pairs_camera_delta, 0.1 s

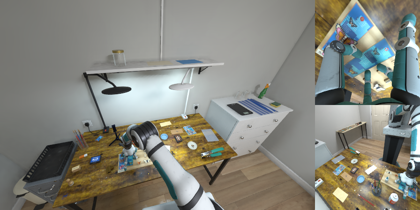R -240 466 942, 0 83 55, 99 -8 12, 50, tips 0 -33 134, 106 -35 135, 19 27 135, -19 27 135, -106 -34 135. Base. Camera 943, 0 -83 -56

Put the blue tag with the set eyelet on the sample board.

position x=+0 y=+7 z=+5 rotation rx=-0.1 ry=+0.8 rz=-0.2 grip=-1 thumb thumb_x=+0 thumb_y=+1 thumb_z=+0 index index_x=+2 index_y=-1 index_z=-2 middle middle_x=+0 middle_y=-1 middle_z=+1 ring ring_x=+0 ring_y=-1 ring_z=+0 little little_x=+0 little_y=+0 little_z=+0 | base forward=+0 left=+0 turn_left=+0.0
